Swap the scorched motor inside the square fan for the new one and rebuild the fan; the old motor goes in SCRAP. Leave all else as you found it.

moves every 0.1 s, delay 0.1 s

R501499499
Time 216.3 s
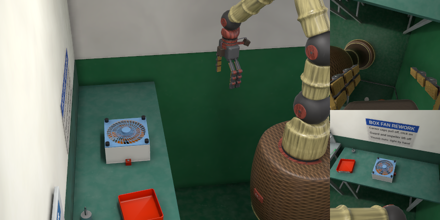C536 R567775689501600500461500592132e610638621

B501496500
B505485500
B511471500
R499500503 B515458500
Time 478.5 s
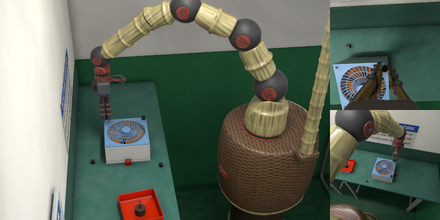C536 R438804664501600500488500599015e520671643

hold
hold
hold
hold
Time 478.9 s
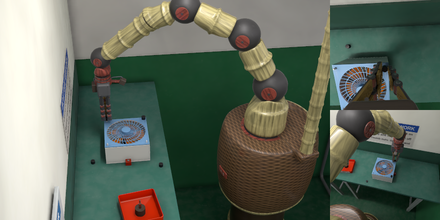C536 R438804664501600500488500599015e520671643

hold
R501499500
R500499500
hold
R501500499
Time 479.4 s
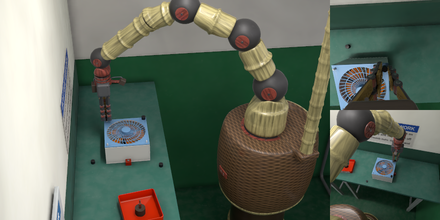C536 R438804664501600500488500599015e520671643

R502502499
R502503499
R501503499
R501503500
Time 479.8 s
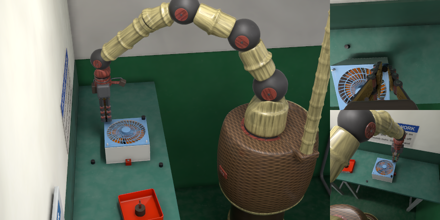C536 R438806664501600500488500599015e519672644

R501502500
R501502500
hold
hold
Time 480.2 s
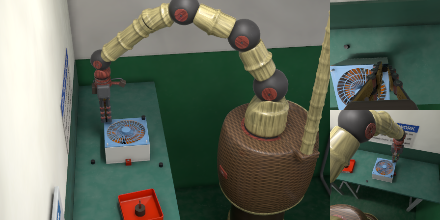C536 R438806664501600500487500599015e519673644

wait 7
R501500500
R501498500
R501496499
R501495499
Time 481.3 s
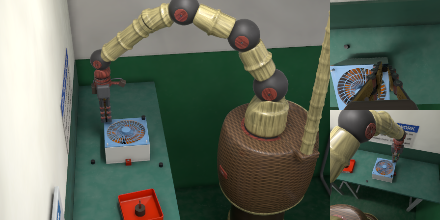C536 R438806664501600500488500599015e519672644

R501495500
hold
hold
hold
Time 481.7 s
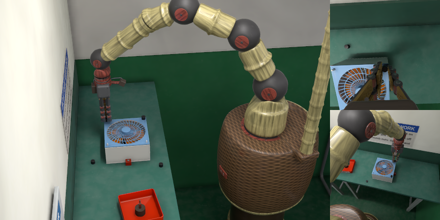C536 R438805664501600500488500599015e519672644

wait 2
R501499499
R501501499
R501503499
R501503500
R501502500
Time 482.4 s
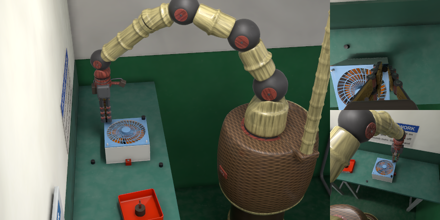C536 R438806664501600500487500599015e519672644

hold
hold
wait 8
R502501499
hold
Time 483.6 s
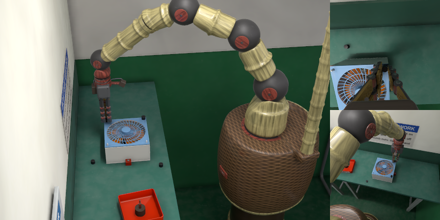C536 R438806664501600500488500599015e519673644

hold
R503500499
hold
R502501499
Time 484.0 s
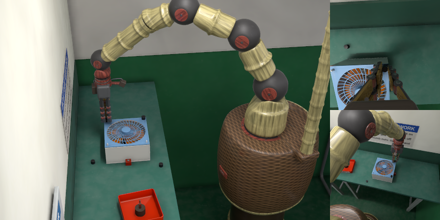C536 R438806664501600500487500599015e519672644

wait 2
R501500499
R502500500
R502501501
R503501500
hold
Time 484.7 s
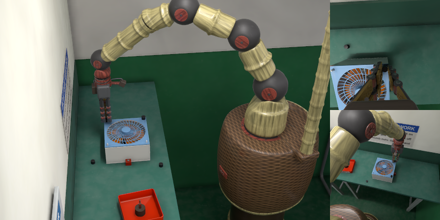C536 R438806664501600500487500599015e519672644

R503501499
hold
R503501498
hold
R502500497
R501501498
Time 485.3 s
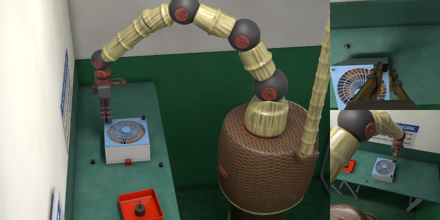C536 R438806664501600500488500599015e519672643

R501501498
R500501498
R499501499
hold
